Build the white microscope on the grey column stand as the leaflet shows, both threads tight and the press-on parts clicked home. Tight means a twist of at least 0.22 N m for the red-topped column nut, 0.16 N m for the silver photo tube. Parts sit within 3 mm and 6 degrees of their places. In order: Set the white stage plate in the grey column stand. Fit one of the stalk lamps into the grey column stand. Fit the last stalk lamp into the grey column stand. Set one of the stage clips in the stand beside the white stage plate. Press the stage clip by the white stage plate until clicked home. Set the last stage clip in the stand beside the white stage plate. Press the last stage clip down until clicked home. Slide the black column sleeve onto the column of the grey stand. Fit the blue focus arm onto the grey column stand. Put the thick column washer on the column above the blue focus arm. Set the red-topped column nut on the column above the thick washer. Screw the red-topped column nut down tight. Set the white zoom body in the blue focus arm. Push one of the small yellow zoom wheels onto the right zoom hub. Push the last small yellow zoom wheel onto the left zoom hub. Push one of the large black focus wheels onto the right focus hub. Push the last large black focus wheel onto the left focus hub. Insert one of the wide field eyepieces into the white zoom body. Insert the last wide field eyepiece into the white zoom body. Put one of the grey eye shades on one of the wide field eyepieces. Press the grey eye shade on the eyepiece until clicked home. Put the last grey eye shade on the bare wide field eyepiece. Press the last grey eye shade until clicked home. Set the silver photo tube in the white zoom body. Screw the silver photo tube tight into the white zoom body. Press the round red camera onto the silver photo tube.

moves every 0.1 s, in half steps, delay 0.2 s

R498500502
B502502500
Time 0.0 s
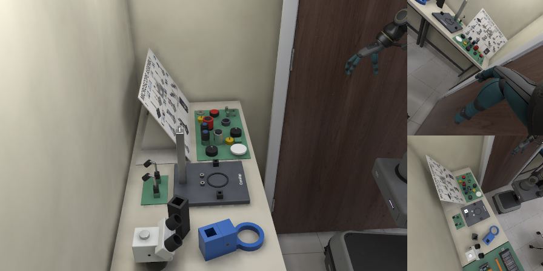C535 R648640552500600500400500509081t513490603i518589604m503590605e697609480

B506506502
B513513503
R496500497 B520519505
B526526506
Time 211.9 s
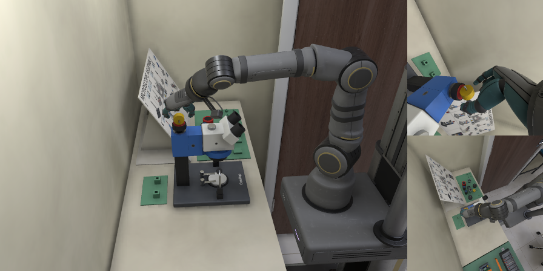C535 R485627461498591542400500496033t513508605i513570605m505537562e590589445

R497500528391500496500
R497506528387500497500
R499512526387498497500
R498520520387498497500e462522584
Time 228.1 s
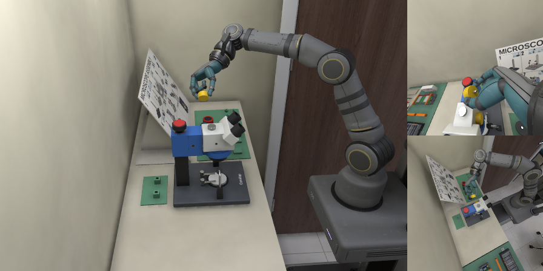C535 R497619472504538407403523505014t513521604i513557605m505538553e588603478

R456566475467496524500
R481550490484500511500
hold
R498508500
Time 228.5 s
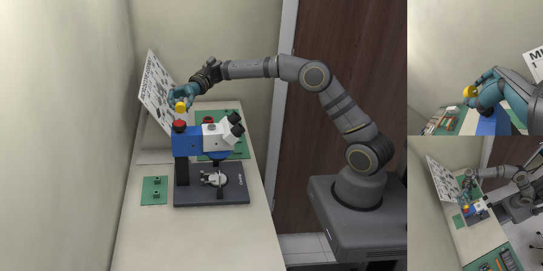C535 R485626464505510401400501496014t513521604i513557605m505538553e581612484

hold
hold
R500508500t501517495i502484495
R500516500t501514497i502487497
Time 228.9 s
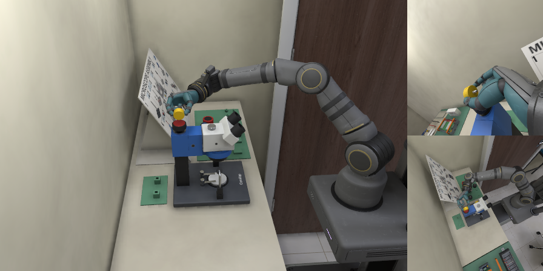C535 R485628464504509400400500496014t513521604i513557605m505538553e581613484

R500518502t500505499i500496499
R500514502t500499500i500501500
Rt500498500i500501500
Rt500498500i500501500
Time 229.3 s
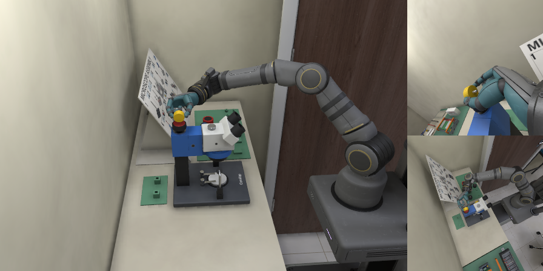C535 R484630464504509400400500496016t513520604i513559605m505538553e580613484

Rt500498500i500502500
R500498500504500501500t500494500i500506500m500500501
R499494504524500501500t500490500i500510500m500499505
R499486508549500501500m500500505
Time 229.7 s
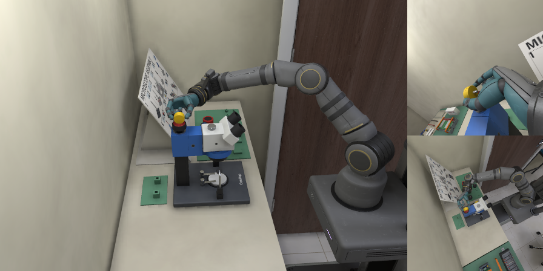C535 R485631464504509400400500496019t513518604i513560605m505538553e580613484

R499478508579500503500i500506500m500500505
R500472502601500503500m500500505
R501472492615500504500
R501474484619500504500m500500503
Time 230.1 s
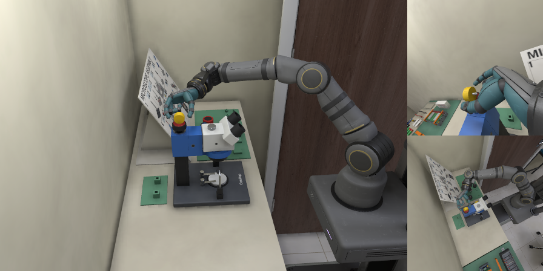C535 R484630465504540408400500496032t513509604i513570605m505537558e581608478

R501480476619500504500
R501486474619500504500m500500501
R502492470619500504500
R502496470619500504500
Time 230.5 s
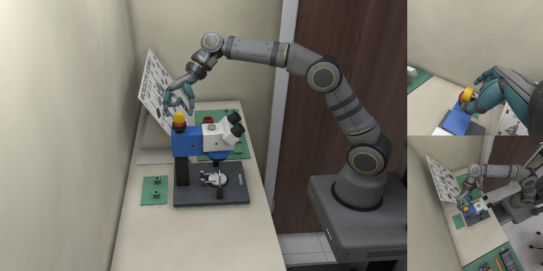C535 R484628464502591458400500496033t513508604i513570605m505537562e584600463

R502500470617500504500
R501506474613500503500
R500516480611500503500
R499526485609500502500t500504500i500496500
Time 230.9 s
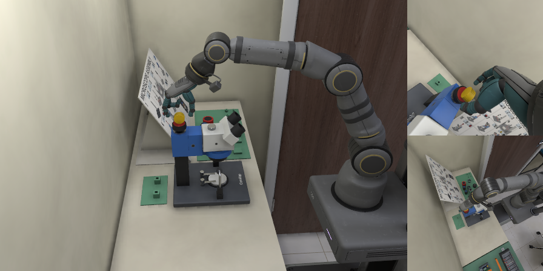C535 R485627462499596528400500496033t513508604i513570605m505537562e589595450

R497526493595500504500t500506500i501494500
R498522498575498502500t500503500i500498500
R498514500547498501500t500506500i500494500
R500508500522500500500t499500500i500501500
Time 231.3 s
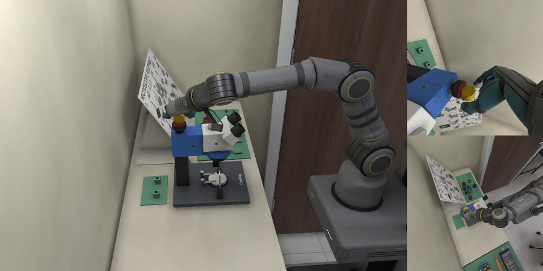C535 R485629461497562578400500496027t513512604i513566605m505537562e589596442

hold
hold
Rt500499500
hold
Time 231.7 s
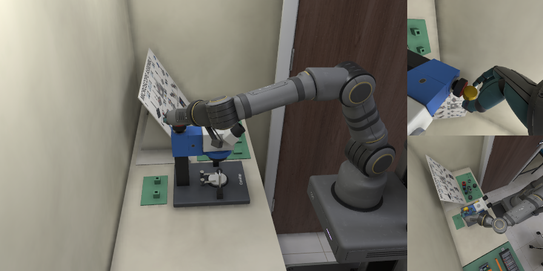C535 R485630461497550587400500496027t512513604i513567605m505537562e588596440

hold
R499500504
hold
hold
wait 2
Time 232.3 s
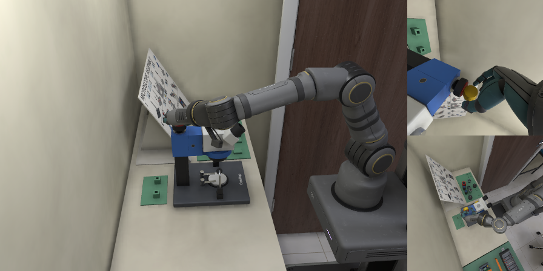C535 R485631462497550587400500496027t512512604i513567605m505537562e588596440

R502500498t500506500i499495500
R503498496t500511500i499489500
R503498496t500512500i500488500
Rt500502500i500498500
Rt501507498i502493498m500500498
Rt501515496i502485496m500500497
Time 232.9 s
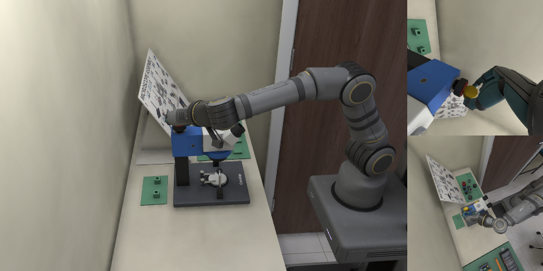C535 R485630461497550587400500496015t513520605i512559605m505537562e589596440

Rt502519494i503481494
Rm500500497
Rt502519494i502481494m500500497
Ri502481494
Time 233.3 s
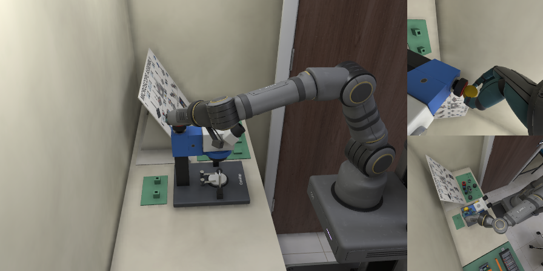C535 R485630461497550587400500496013t513521604i513558605m505537560e589596440

Rm500500497
hold
hold
R502486478m500500498
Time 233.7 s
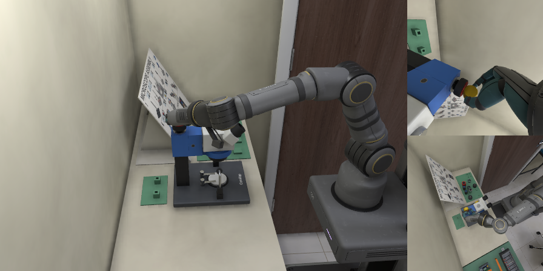C535 R485630461497550587400500496013t513522604i513558605m505537556e589596440

R505476454
R522482427
R544504417m500501498
R571536416500498508500
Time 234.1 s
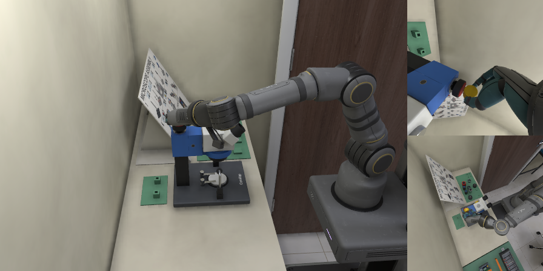C535 R486628456497550587400500496013t513522604i513558605m505537554e589596439

R589564427501498516500
R593578449500496531500
R587578472498494542500
R574570498497492550500
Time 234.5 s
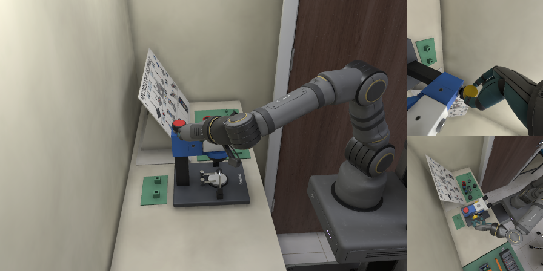C535 R500637441491549587401491495014t513522604i513558605m505538552e598593438

R559560519497492550500
R537542542497494538500
R519524552497496524500
R504508544
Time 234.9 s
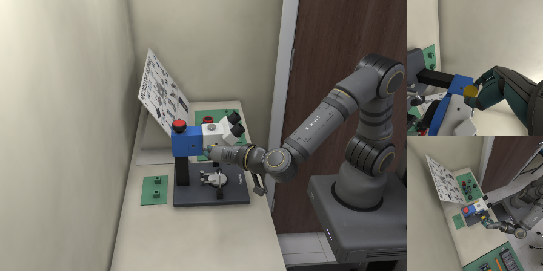C535 R510647441474545585407465490014t513522604i513558605m505538552e605590441

hold
R499500508
hold
hold
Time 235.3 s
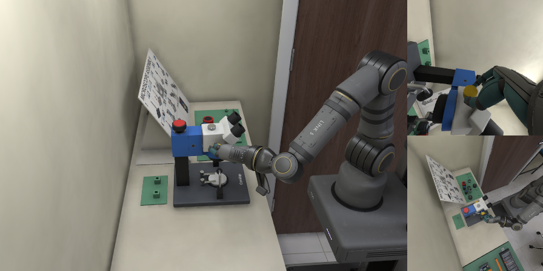C535 R512648448470544585410458489014t513522604i513558605m505538552e606590442

hold
R499498506
R499498508
R498498510
R498498510
R498500510
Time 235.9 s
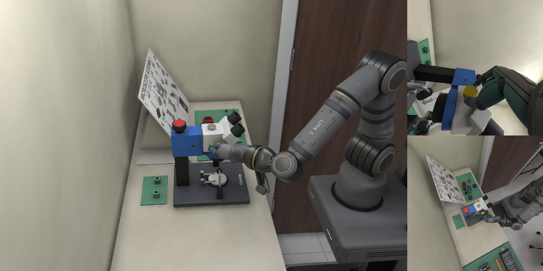C535 R512648449470544585410458490014t513522604i513558605m505538552e606590443

R500500512
R500500512500498502500
R498498512
R497500514
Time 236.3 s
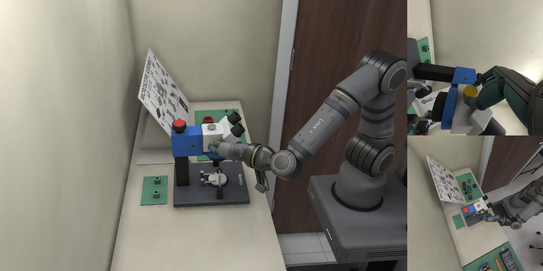C535 R511648450470544585410458490014t513522604i513558605m505538552e607590443

R497500514
R497500514
R497498514
R497500514
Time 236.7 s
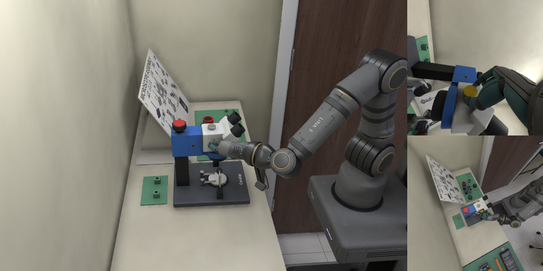C535 R511648452469544584410457489014t513521604i513558605m505538552e607590444

R497500514
hold
hold
R499500506t500514496i501486496
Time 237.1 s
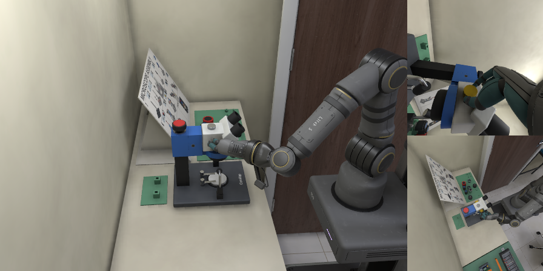C535 R511648453469544584410457489014t514522604i513558605m505538552e608589444

R500500502t500505499i500495499
Rt500499500i500501500
R500498498t500499500
R502496480t500498500i500501500
R502488460498500498500t500498500i500502500
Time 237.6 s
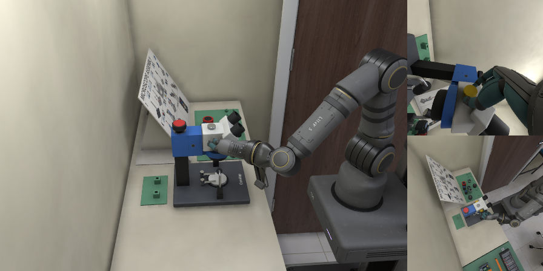C535 R511648453469544584410458489016t514520604i513560605m505538552e607589444

R502454458496500497500t500493500i500505500m500500502
R503412472493498495500t499494500m500499505
R505370493489498492500
R508350510484496487500m500500505
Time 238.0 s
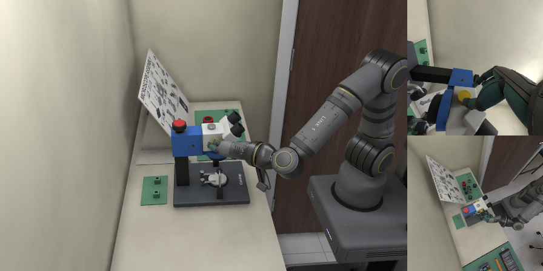C535 R512641447470546584410459490023t514515604i513564605m505538554e610589445

R514360533479494482500i500501500m500500505
R519390561474492479500t499498500i500503500m500500505
R526446599466490475500t499493500i500508500
R531498628462488473500i500507500
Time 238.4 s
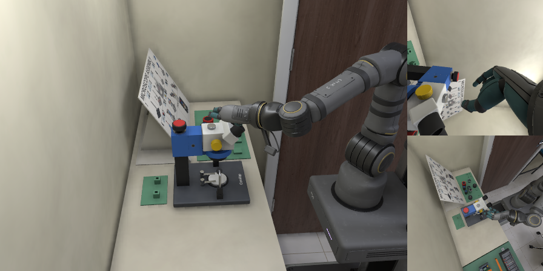C535 R514618451472558576406467491026t513513604i513566605m505537561e623589453

R534544645461486472500
R531570646462486473500
R530586644464486475500e528520556
R528594642466486477500e514522566
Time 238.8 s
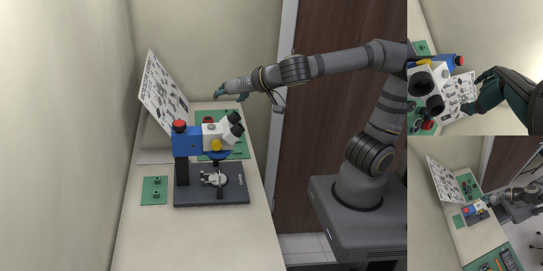C535 R520622474479578558402481490035t513507604i513572605m505537562e633592462

R528598640465486479500e505528580
R527600637467486481500e497538593
R525604635467486481500e490552606
R525610635467486481500e486568615
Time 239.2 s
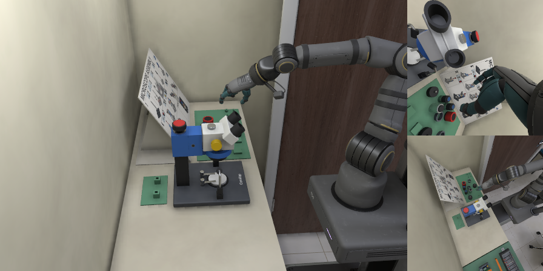C535 R525639498485591539402491484036t512506604i513572605m505537562e635597475

R524616631467486481500e480584618
R523622625466486483500
R520630612466486483500
R517632595468486486500
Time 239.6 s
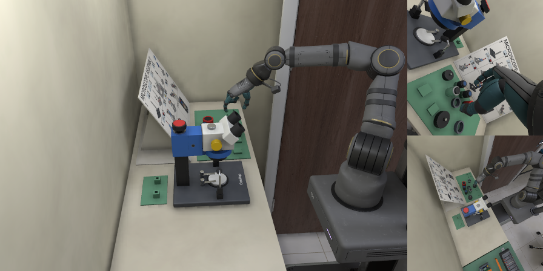C535 R530659520493598518403497476036t512506604i513572605m505537562e632611496

R511618561476488489500
R504594531485492493500
R502556509
R500526502
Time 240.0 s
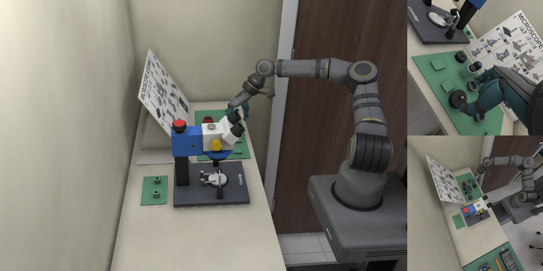C535 R532681533499600500405499469036t512506604i513572605m505537562e626627508

hold
hold
hold
hold
hold
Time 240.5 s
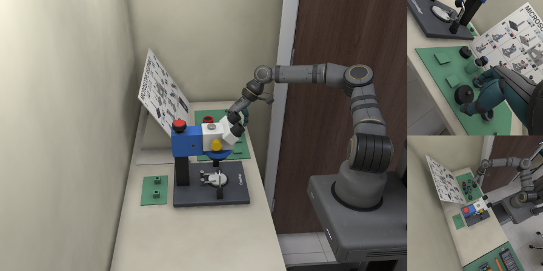C535 R532684533500600500405500469036t512506604i513572605m505537562e626629509

R498498500
R498496498
hold
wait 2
R498514500
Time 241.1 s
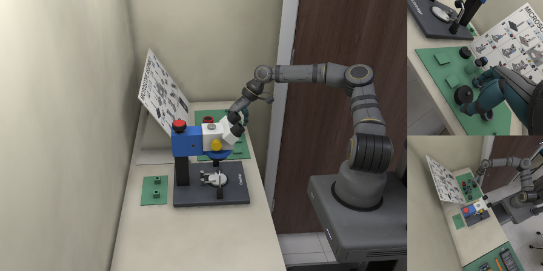C535 R532684533500600500405500469036t512506604i513572605m505537562e626628509

R496528499
R496540499
R498538500
R498526500
hold
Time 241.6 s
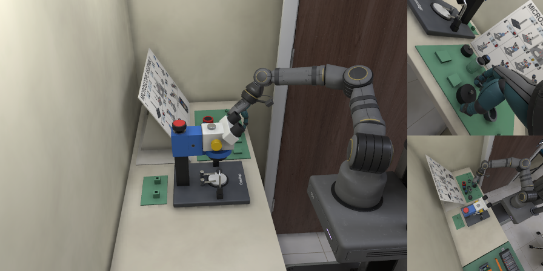C535 R532689533500600500405500469036t512506604i513572605m505537562e625630510

hold
Rt500504500i500496500
Rt500510500i500491500
Rt500503500i500498500
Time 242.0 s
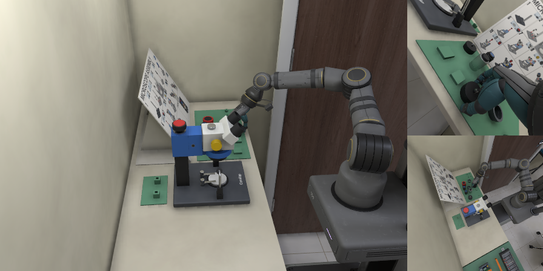C535 R532691533500600500405500469035t513507604i513572605m505537562e625631510

Rt500507500i500494500m500500499
Rt500501500i500498500m500499500
Rt501507500i501492500m500500499
Rt501513498i501486498m500500497
Rt501516497i501484497m500500497
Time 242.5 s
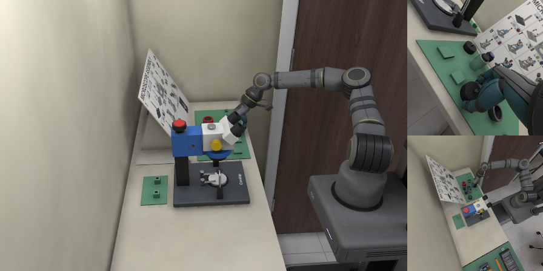C535 R532691533500600500405500469026t513513604i513566605m505536562e625631510

Rm500500497
Rt501517497i502483497m500500497
hold
Rm500500497
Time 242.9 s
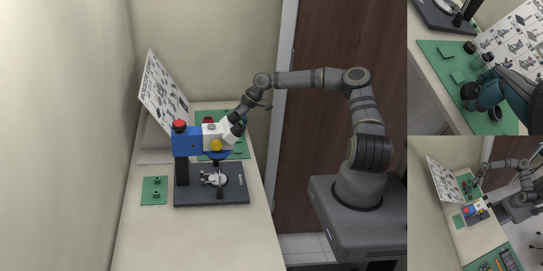C535 R532691533500600500405500469024t513514604i512565605m505537558e625631510

hold
hold
R497470493506502499500m500500498
R491436484516504499500
R478396463530506502500
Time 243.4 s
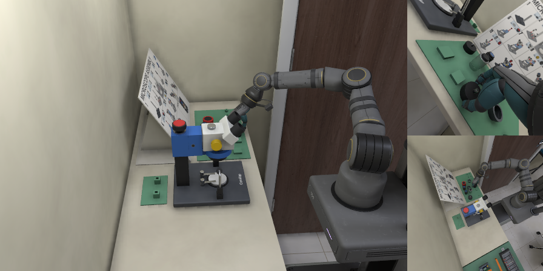C535 R532691533500600500405500469024t513514604i513564605m505537555e625630510

R462378442542508502500m500501499
R450372421548508503500
R442376408550508503500
R437382401550508505500
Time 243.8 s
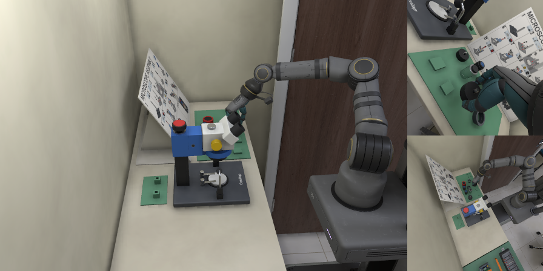C535 R528673527499598520404505473025t513514604i513564605m505537553e625612499

R434388396550508505500
R431394393551508508500
R433402394549506507500
R442420410544506506500e456466378
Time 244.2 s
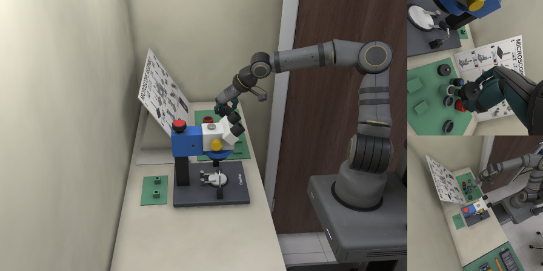C535 R517652510498587549402509480025t513514604i513564605m505538553e617594475

R454440430534504504500e463482403
R463448446528504505500e468492400
R467454451526502505500e466498390
R455448435531504506500e459510374
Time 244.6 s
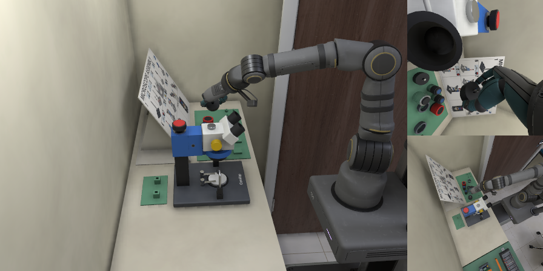C535 R507638495497572569401510486025t513514604i513564605m505538553e610589455

R439438413543506508500
R425432390555506510500
R419436379565506512500
R424460384566504515500
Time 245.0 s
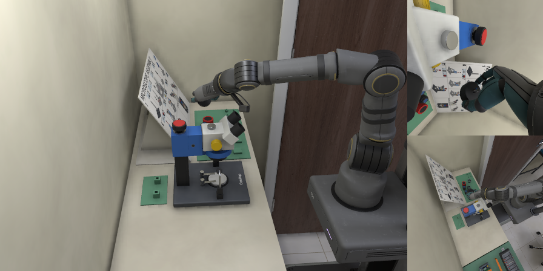C535 R499627483497556583401508491025t513514604i513564605m505538553e602593432

R432490399564502514500
R454520432551500512500
R474544465533500506500
R492544488518500503500
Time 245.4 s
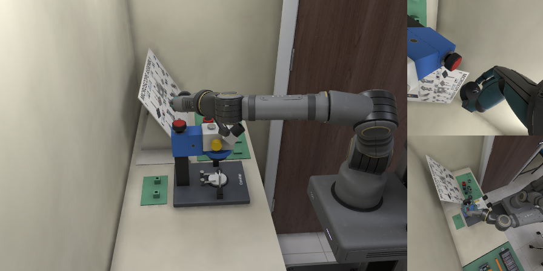C535 R486620464496520598400502496025t513514604i513564605m505538553e591608410

hold
hold
hold
hold
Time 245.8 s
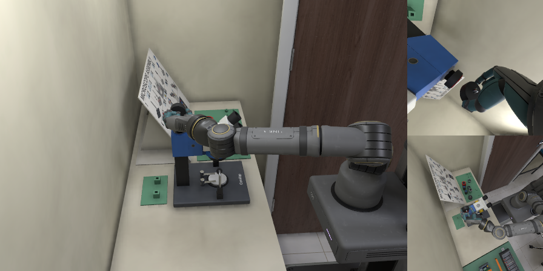C535 R484626461496508600400500496025t513514604i513564605m505538553e590614405

hold
hold
R499500504
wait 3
R500510502t502519496i502481496
R502520502t501515497i501485497
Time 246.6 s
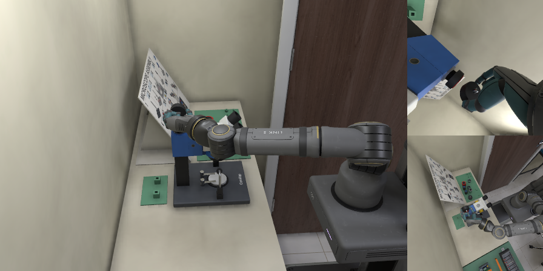C535 R484626461496508600400500496025t513514604i513564605m505538553e590614405

R500520502t500505499i500495499
R500512502t500499500i500501500
R500506502t500499500i500502500
Rt500498500i500502500
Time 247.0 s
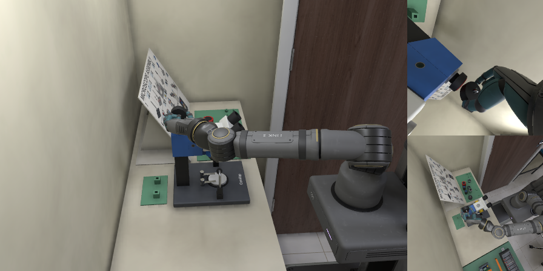C535 R484629461496508600400500496026t512513604i513565605m505538553e590615404

Rt500498500i500502500
R500498500496500501500t500495500i500505500m500500501
R498494498476500499500t500490500i500510500m500499505
R499490494451500499500i500509500m500500505
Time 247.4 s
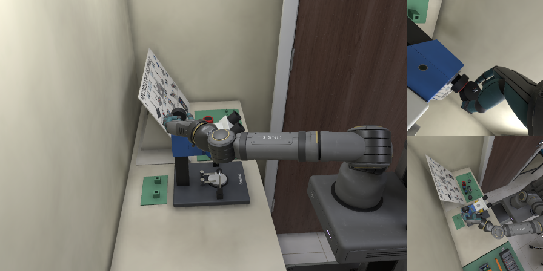C535 R484629461496508600400500496029t512511604i513568605m505538553e590615404

R501482496421500497500m500500505
R500476500401500495500m500500505
R500470510387500495500m500499504
R501472518383500496500
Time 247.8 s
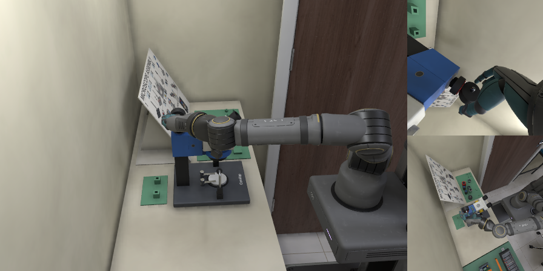C535 R484629460496539592400500496043t512502604i513577605m505537559e590603418

R499476524381500496500
R499482526383498496500
R498488530382498498500
R498494532380498498500
